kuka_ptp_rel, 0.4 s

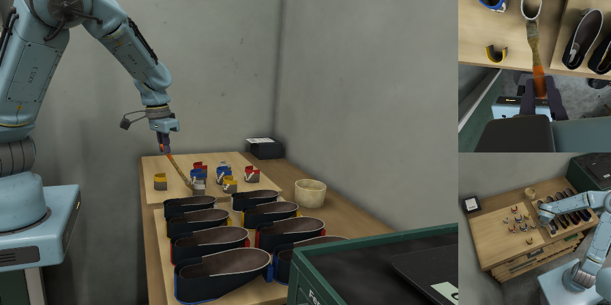R joints 51 36 83 128 -70 64 25, 436 55 175, 11 -3 -99, 36 -93 7, 16. Torso joints 467. Camera 357 -820 416, 29 92 -28, 96 -29 3

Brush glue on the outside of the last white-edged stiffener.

PTP_REL {A1 4.66, A2 3.17, A3 1.32, A4 -1.34, A5 -4.16, A6 1.37, A7 -26.73}
GRIP(0.0)
SET_torso({t1 -1.1})
